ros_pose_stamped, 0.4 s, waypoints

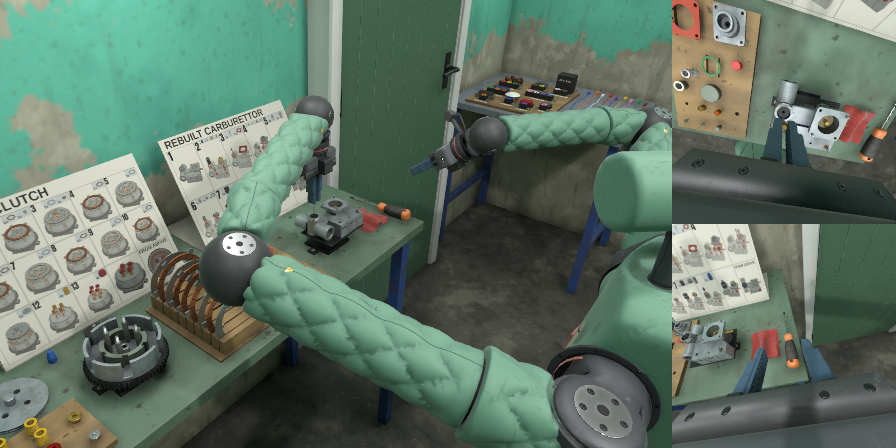R 665 -342 1017, 79 -1 -62, -1 -100 0, 48. L 806 -73 988, 0 0 -100, 0 -100 0, 7. Base. Camera 49 835 1626, 52 -68 -52, -79 -61 2
right_pose: {position: {x: 0.6655, y: -0.3420, z: 1.0166}, orientation: {x: 0.899, y: -0.005, z: 0.439, w: 0.001}}
right_gripper: {position: 0.0479}
left_pose: {position: {x: 0.8060, y: -0.0732, z: 0.9882}, orientation: {x: 1.000, y: -0.001, z: 0.001, w: 0.001}}
left_gripper: {position: 0.0069}
base: {forward: 0.0000, left: 0.0000, turn_left: 0.000}

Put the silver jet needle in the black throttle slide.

right_pose: {position: {x: 0.6656, y: -0.3420, z: 1.0164}, orientation: {x: 0.899, y: -0.005, z: 0.438, w: 0.001}}
left_pose: {position: {x: 0.8052, y: -0.0734, z: 0.9782}, orientation: {x: 1.000, y: -0.001, z: 0.001, w: 0.001}}
left_gripper: {position: 0.0000}
